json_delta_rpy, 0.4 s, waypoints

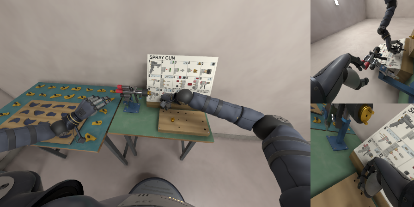R 568 7 878, 4 10 -99, 82 56 9, 0, tips 17 36 105, 19 53 107, 7 44 65, -10 41 58, -21 40 52. L 469 314 990, 89 -38 -26, 4 63 -78, 30, tips 15 -25 125, 24 -70 125, 6 -69 126, -10 -40 66, -21 -39 59. Base. Camera 128 9 1392, 67 8 -74, 12 -99 0

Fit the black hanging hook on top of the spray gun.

{"right": {"position": {"x": 22.6, "y": 36.6, "z": 76.4}, "rotation": {"roll": -1.7, "pitch": 3.8, "yaw": 4.2}, "thumb": {"thumb_x": 0.4, "thumb_y": 4.8, "thumb_z": -2.2}, "index": {"index_x": 1.0, "index_y": -4.6, "index_z": -3.0}, "middle": {"middle_x": 0.0, "middle_y": 1.1, "middle_z": -2.6}, "ring": {"ring_x": -0.9, "ring_y": 1.2, "ring_z": -1.7}, "little": {"little_x": 0.0, "little_y": 0.9, "little_z": -1.4}}, "left": {"position": {"x": 0.1, "y": 0.8, "z": -0.3}, "thumb": {"thumb_x": 0.1, "thumb_y": 0.0, "thumb_z": 0.0}, "middle": {"middle_x": 0.0, "middle_y": -0.1, "middle_z": 0.0}, "ring": {"ring_x": -0.1, "ring_y": 0.1, "ring_z": -0.4}, "little": {"little_x": 0.2, "little_y": 0.0, "little_z": 0.0}}, "base": {"forward": 0.1, "left": 0.2, "turn_left": 0.0}}
